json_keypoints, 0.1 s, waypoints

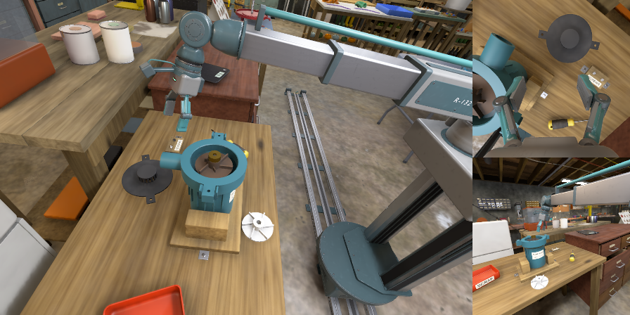R 927 52 237, 24 22 -95, 59 -80 -4, 77. Base. Camera 777 561 607, -4 -73 -69, -99 -5 11
{"arm": {"points": [899.0, 24.9, 351.0, 898.7, 90.4, 239.5, 955.9, 12.7, 235.5]}, "base": [0.0, 0.0, 0.000]}

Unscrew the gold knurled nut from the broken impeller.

{"arm": {"points": [835.0, 120.5, 387.0, 820.9, 170.2, 268.4, 866.3, 85.1, 266.6]}, "base": [-0.1, -0.3, 0.000]}
